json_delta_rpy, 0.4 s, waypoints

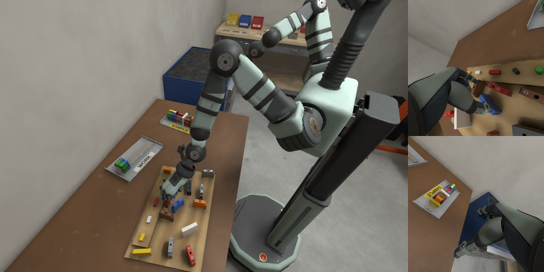R 460 -87 278, 0 0 -100, 100 0 0, 81, tips 13 -10 103, 18 89 104, 3 89 105, -11 90 102. L 350 477 86, 0 0 -100, -23 -97 0, 37, tips 12 -5 105, 13 -72 105, 5 -37 62, -8 -34 56. Base. Camera 72 726 718, 40 -62 -68, -82 -58 5

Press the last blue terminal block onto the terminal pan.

{"right": {"position": {"x": 0.0, "y": 0.3, "z": 0.0}}, "left": {"position": {"x": -24.4, "y": 0.9, "z": -3.5}, "rotation": {"roll": 0.1, "pitch": 0.6, "yaw": 5.5}, "thumb": {"thumb_x": 0.0, "thumb_y": -0.1, "thumb_z": 0.0}, "index": {"index_x": 0.4, "index_y": -0.5, "index_z": 0.0}, "middle": {"middle_x": 0.0, "middle_y": -0.2, "middle_z": -0.4}, "ring": {"ring_x": 0.0, "ring_y": 0.0, "ring_z": 0.1}}, "base": {"forward": 0.1, "left": 0.0, "turn_left": 0.0}}
